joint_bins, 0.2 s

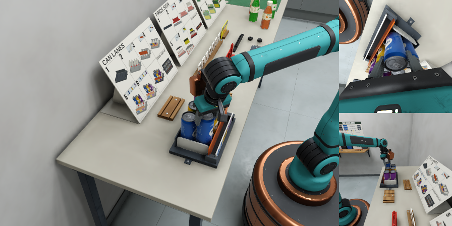R joints -18 -7 107 -15 78 85, 585 108 161, 11 -23 -97, 90 43 0, 57. Camera 695 858 861, 2 -74 -67, -100 -2 -1

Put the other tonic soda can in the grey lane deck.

128 129 134 128 122 130 108
